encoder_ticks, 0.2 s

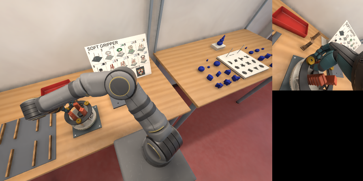R joints -18 42 56 88 -73 82 114, 403 347 129, 0 0 -100, 91 -41 0, 27, tips 10 17 104, 20 58 105, 5 57 104. Torso joints 523. Base. Camera 7 131 663, 55 -23 -80, -38 -93 0
1844,2531,2689,3051,1220,2982,3344,27,10,17,104,20,58,105,5,57,104,523,0,0,2048

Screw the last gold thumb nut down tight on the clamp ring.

1784,2587,2662,2945,1200,3007,3311,25,13,20,104,20,58,105,5,58,104,523,0,0,2048
